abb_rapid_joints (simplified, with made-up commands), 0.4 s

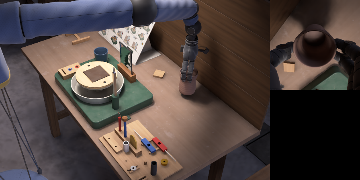R joints 91 22 -123 55 -63 18 -94, 991 -291 906, 1 -1 -100, -75 -66 0, 81, tips 0 -55 177, 15 49 178, -15 49 178. Torso joints 843. Base. Camera -58 -1430 2106, 41 64 -65, 84 -54 0
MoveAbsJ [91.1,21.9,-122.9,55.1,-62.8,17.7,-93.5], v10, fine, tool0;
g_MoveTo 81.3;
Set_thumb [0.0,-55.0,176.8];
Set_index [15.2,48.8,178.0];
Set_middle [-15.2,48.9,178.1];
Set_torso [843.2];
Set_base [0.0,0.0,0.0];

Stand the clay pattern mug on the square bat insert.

MoveAbsJ [95.8,28.9,-119.1,74.7,-65.9,10.9,-84.0], v300, fine, tool0;
g_MoveTo 66.3;
Set_thumb [0.0,-32.7,174.0];
Set_index [15.2,29.1,175.1];
Set_middle [-15.2,29.2,175.2];
Set_base [-0.1,0.0,0.0];
